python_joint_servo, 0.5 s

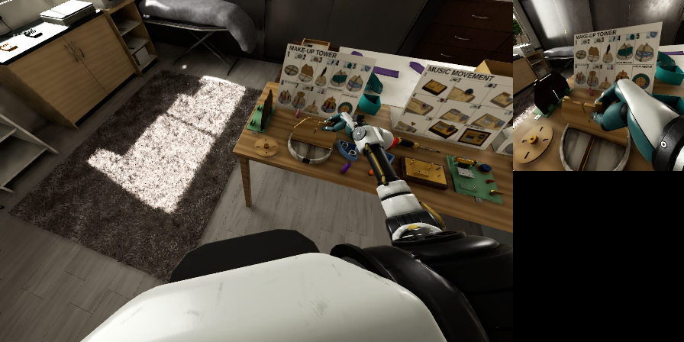R joints 9 40 84 66 -34 25, 561 -412 147, 44 60 -66, 87 -47 15, 0, tips 14 38 123, 20 53 126, 4 52 124, -13 50 122, -28 50 109. Torso joints 433. Base. Head -11 59. Camera 59 -19 721, 51 -10 -86, -19 -98 0
arm.servo_j([0.159, 0.693, 1.471, 1.148, -0.601, 0.428])
arm.gripper.move(0.000)
arm.move_thumb(0.014, 0.038, 0.123)
arm.move_index(0.020, 0.053, 0.126)
arm.move_middle(0.004, 0.052, 0.124)
arm.move_ring(-0.013, 0.050, 0.122)
arm.move_little(-0.028, 0.050, 0.109)
torso.move(0.433)
base.move(0.000, 0.000, 0.000)
head.move(-0.195, 1.023)

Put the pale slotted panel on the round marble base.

arm.servo_j([0.164, 0.684, 1.451, 1.161, -0.600, 0.404])
arm.move_thumb(0.015, 0.068, 0.108)
arm.move_index(0.019, 0.031, 0.114)
arm.move_middle(0.004, 0.046, 0.122)
arm.move_ring(-0.012, 0.045, 0.119)
